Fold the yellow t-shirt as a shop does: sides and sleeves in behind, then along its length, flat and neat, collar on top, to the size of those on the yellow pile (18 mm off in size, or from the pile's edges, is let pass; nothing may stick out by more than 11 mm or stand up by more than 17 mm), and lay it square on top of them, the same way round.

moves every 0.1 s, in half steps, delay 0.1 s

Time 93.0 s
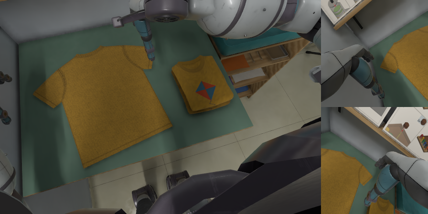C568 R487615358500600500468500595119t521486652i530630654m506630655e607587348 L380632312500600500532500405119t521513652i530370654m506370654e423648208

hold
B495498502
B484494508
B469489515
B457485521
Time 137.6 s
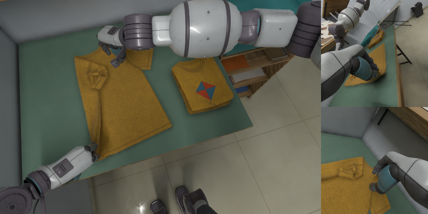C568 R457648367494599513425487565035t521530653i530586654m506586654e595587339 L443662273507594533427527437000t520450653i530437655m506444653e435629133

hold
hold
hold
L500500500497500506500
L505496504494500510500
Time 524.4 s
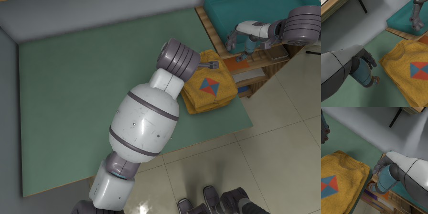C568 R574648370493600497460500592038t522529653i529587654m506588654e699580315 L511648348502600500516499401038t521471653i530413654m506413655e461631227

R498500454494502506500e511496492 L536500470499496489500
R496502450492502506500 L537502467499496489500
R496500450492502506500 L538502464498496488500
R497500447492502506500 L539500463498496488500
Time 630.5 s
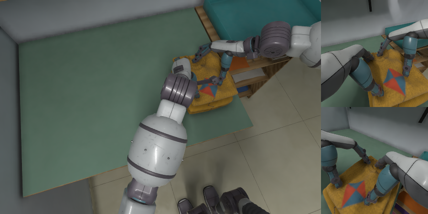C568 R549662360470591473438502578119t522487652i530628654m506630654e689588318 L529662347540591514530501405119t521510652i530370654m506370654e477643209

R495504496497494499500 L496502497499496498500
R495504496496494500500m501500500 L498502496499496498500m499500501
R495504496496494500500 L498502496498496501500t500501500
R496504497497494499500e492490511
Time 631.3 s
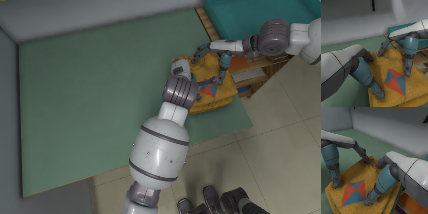C568 R549662359471591471434503575119t522486652i530628654m506630654e688587320 L529662346539591515533501406119t521514652i530370654m506369655e479644208

Rm500501501 Lm499501500
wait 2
Rm499501500 Lm500501500
hold
R499500498 L501500502497500499500
R500496500
R498490501 L498498501495500498500
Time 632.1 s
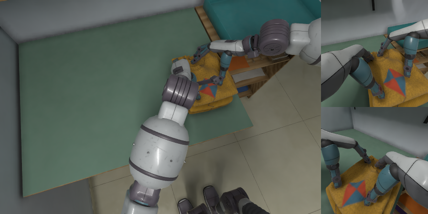C568 R549661359471591471434503575119t522486652i530628654m505631655e688587320 L529662347540591514533500406119t521514652i530370654m506370654e479644208

R498486501 L498498501495500498500
R500484500 L499498503495500498500
R502484499 L500500500494500497500
R503484501 L500498500495500498500
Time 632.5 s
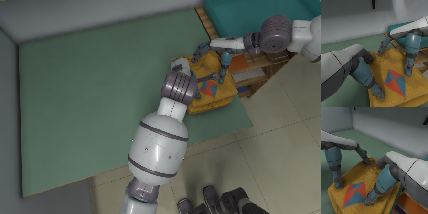C568 R549658359471591470434504575119t522486652i530628654m505631655e689585321 L529661347541591510533496406119t521514652i530370654m506370654e478643211

R503486501 L500498500495500498500
hold
R500498500
L500502500
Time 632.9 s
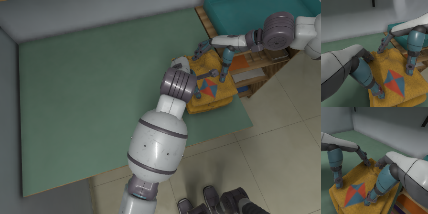C568 R549656359471591470434504575119t522486652i530628654m505631655e689584321 L529661347542590509533494406119t521514652i530370654m506369654e478643212

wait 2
Lm499501501
R500500500t500502501i500498501m500497500
R500496500t500505502i500495501m500494500 L500500500497500499500m500502501
R503490501t500508501i500492500m500491500
R505490502500506500500t499510501i500490500m500490500
R507494501500512500500t499510500i500490499m500489500 L500502500
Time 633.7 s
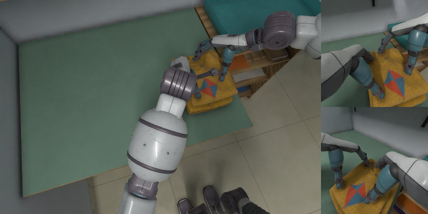C568 R549654359471591470434504575108t522493653i530620655m505623655e690584320 L529660347542590508533493406119t521514652i530370654m506370655e478643213

R512496496500514500500t500510500i500490500m500489500
R519494492502518499500t500510500i500490500m500489500 Lm500501500
R528496492501520497500t500511500i500490500m500489500
R534496491499520498500t500511500i500490500m500489500
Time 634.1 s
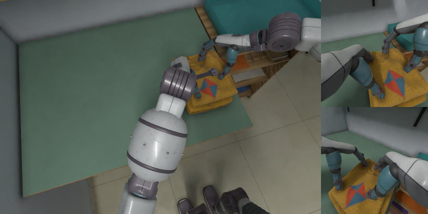C568 R552653358468591474444504583082t521506654i530607655m505609655e694585316 L528660347542590508533493406119t521514652i530370654m506370655e478643213

R537496489500520500500t500510500i500490500m500489500 Lm499501499
R541496487502522499500t500509500i500489500m500489500
R544498485502522499500t500509500i500489500m500489500
R544498485500520500500t500509500i500489500m500489500e535488472
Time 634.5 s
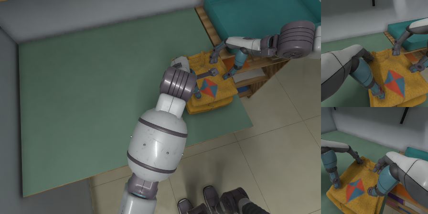C568 R560652357465591479456504590059t521517654i530596655m506597655e700585312 L529660347542590508533493406119t521514652i530370654m506370654e478643213

R546500484499520498500t500509500i500495500m500494500e534486475
R544498485501522497500t500510500i500495500m500494500e532488474 Lm500501501
R542500485501522497500t500502499i500497499m500498499
R538500486502520499500t501509498i500490498m500494499
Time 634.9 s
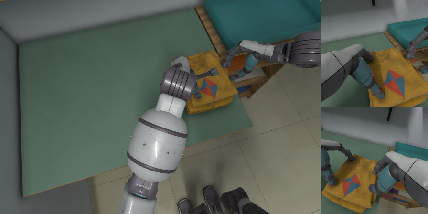C568 R571652353463592486474504596035t521529654i530585655m506586655e709582304 L529660347542590508533493406119t521514652i530370654m506370654e478643213

R535504486499518498500t500502500i500499500m500498500
R533504489499516498500t500503500i500499500
R530508488500512500500t500510498i500496499m500497499
R530514488502510499500t500499500i500501500m500501500
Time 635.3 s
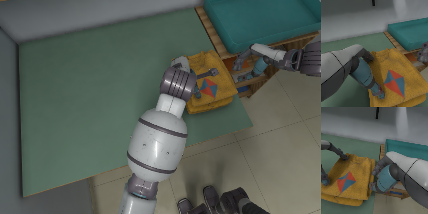C568 R578652351462592491487504599028t522533653i530581654m506583654e713580299 L529660347542590508533493406119t521514652i530370654m506370655e478643213

R528518489501508497500t500498501i500503501m500501500
R524520490499508498500
R520522491500510500500
R515520494500508500500
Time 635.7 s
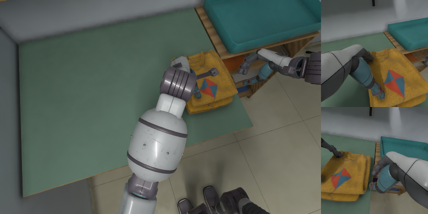C568 R584656348462592494493503600029t522533653i530583655m506583654e716580295 L529660347542590508533493406119t521514652i530370654m506370655e478643213

R509520495500506500500
R504518498
R499518498499502498500
R498516501
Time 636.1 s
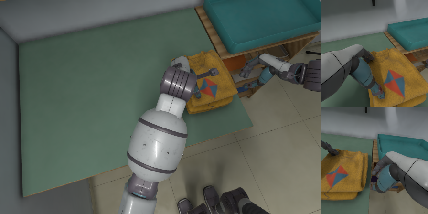C568 R586660348461592496497503600029t522533653i530583655m506583654e716581294 L529660347542590508533493406119t521514652i530370654m506370655e478643213

R497516499
R499516498
R500514500
R498512501
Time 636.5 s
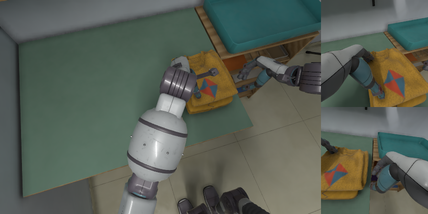C568 R585663347462592496498504600029t522533653i530583655m506583654e715584294 L529660347542590508533493406119t521514652i530370654m506370655e478643213

R497512499
R497510499
hold
R499502498
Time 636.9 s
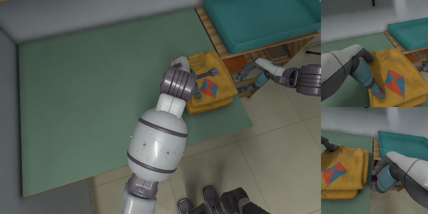C568 R585666348462592496498504600029t522533653i530583655m506583654e714585294 L529660347542590508533493406119t521514652i530370654m506370655e478643213

hold
R500500500
Re500494504
hold
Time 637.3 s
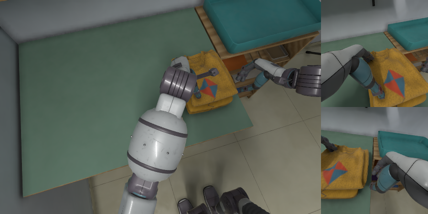C568 R585666347462592496498504600029t522533653i530583655m506583654e714585294 L529660347542590508533493406119t521514652i530370654m506370655e478643213

hold
hold
hold
R497500499
R495500498
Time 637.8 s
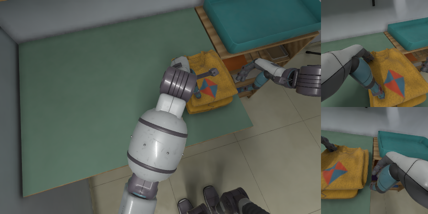C568 R585666347462592496498504600029t522533653i530583655m506583654e714585294 L529660347542590508533493406119t521514652i530370654m506370655e478643213

R493500499
R491500500 Lm500501500
R488500499
R488500499
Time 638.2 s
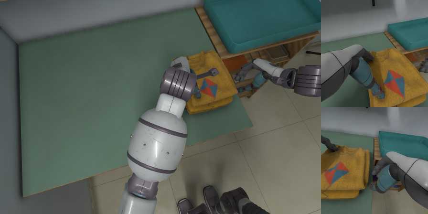C568 R583666347462592496498504600029t522533653i530583655m506583654e713587295 L529660347542590508533493406119t521514652i530370654m506370654e478643213

R490500498
R489500497
R486500496
R487498498
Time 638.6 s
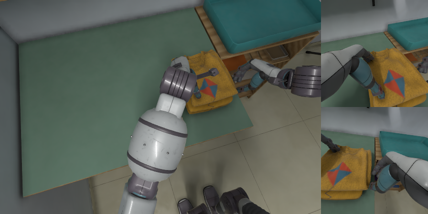C568 R581666347462592496498504600029t522533653i530583655m506583654e711588295 L529660347542590508533493406119t521514652i530370654m506370654e478643213

R487498498
R489498497
R489498497
R492498498
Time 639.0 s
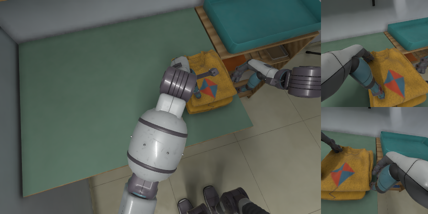C568 R578666346462592496498504600029t522533653i530583655m506583654e710590296 L529660347542590508533493406119t521514652i530370654m506370654e478643213

R492498498
hold
R497500499
R497500499
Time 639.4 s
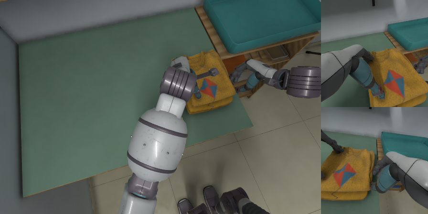C568 R577665346462592496498504600029t522533653i530583655m506583654e709591296 L529660347542590508533493406119t521514652i530370654m506370654e478643213

Lm499500500
Rt500499500
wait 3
R497500499
R495498498
R494498497
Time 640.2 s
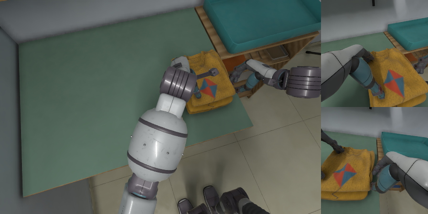C568 R576665346462592496498504600029t521533653i530583655m506583654e708592296 L529660347542590508533493406119t521514652i530370654m505369654e478643213

R494498497t500499500 Lm500501501
R492498498
R492498498
R492498498 Lm500501500
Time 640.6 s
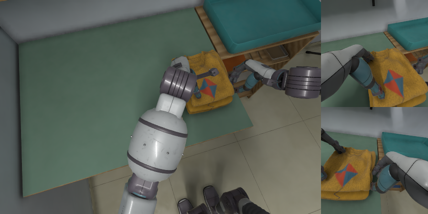C568 R575664345462592496498504600030t521533653i530583655m506583654e707592297 L529660347542590508533493406119t521514652i530370654m506369655e478643213

R493500499
R495500498
R496500497
R495500498t501500500
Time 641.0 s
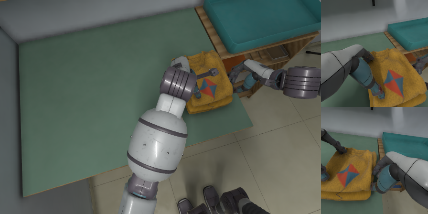C568 R574664345462592496498504600030t521532653i530583655m506583654e706593297 L529660347542590508533493406119t521514652i530370654m506370655e478643213

hold
Rt501501500
hold
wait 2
L500496500
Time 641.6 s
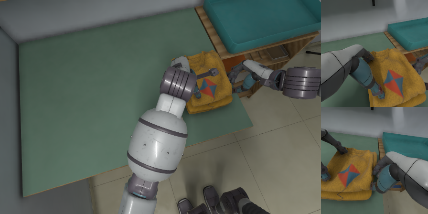C568 R573664344462592496498504600029t521533653i530583655m506583654e706594297 L529660347542590508533493406119t521514652i530370654m506370655e478643213

L500492500
Ri500501500 L498488501
L497486499
L497482499e489496508
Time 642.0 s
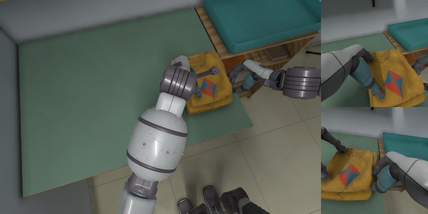C568 R573664344462592496498504600030t522533653i530583655m506583654e706594297 L528658347542590508533493406119t521514652i530370654m506370655e478642214

L497482499e490496510
L500482500e495496507
Rt500499500 L500484500
L500490500
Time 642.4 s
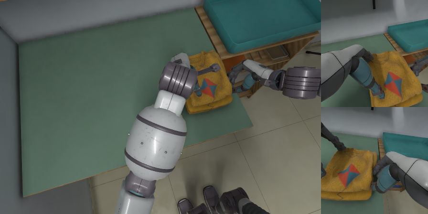C568 R573664345462592496498504600029t522533653i530583655m506583654e706594297 L528654347542590508533493406119t521514652i530370654m506370655e476642215

hold
hold
hold
Ri500499500 L500496500t500492502i500503501m500503500
L500492500t500489502i500507501m500507500
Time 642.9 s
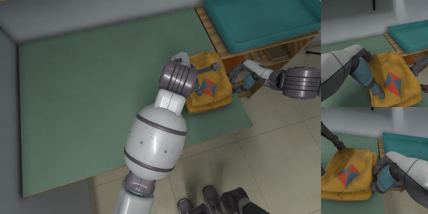C568 R573664344462592496498504600030t522533653i530584655m506583654e706594297 L528654347542590507533493406119t521512652i530371654m506371655e476642215

L500492500501500502500t500487501i500510501m500509500
L501496497502500504500t500489500i500510500m500510500
L502498495503500505500t500491500i500509500m500511500
L504498491503500505500t500491500i500510500m500511500
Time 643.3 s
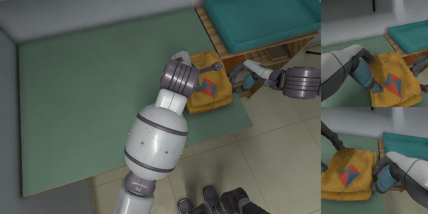C568 R573664344462592496498504600030t522533653i530583655m506583654e706594297 L528652346540591508533494406095t522498654i530383655m506381655e476641215

L506498486504500507500t500490500i500510500m500511500
L507498483504500507500t500490500i500510500m500511500
L508498480504500507500t500491500i500510500m500511500
L509498479504500507500t500491500i500511500m500511500
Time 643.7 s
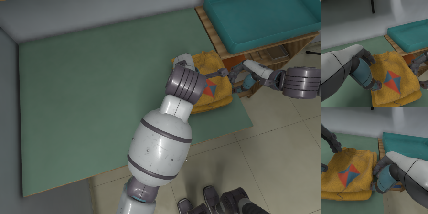C568 R573664344462592496498504600030t522533653i530583655m506583654e706594297 L529652343536593511533499406070t521487654i530396655m506396655e476642213

L510500476504500507500t500492500i500511500m500511500
L511498474506500506500t500492500i500511500m500511500
L510500472504500507500t500491500i500511500m500511500
L510500472504500507500t500490500i500506500m500506500
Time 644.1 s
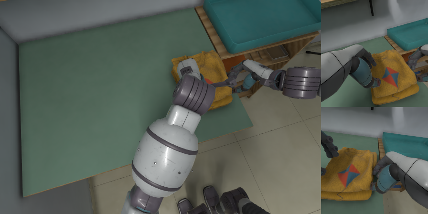C568 R573664344462592496498504600030t522533653i530583655m506583654e706594297 L531652337530594515533504406043t521475654i530411655m506411655e477643206

L509500475504500507500t500497500i500505500m500504500
L510500476504500507500t500496500
L510502476504500507500t500498499i500504499m500502499
L511502478505500509500i500500499m500501500
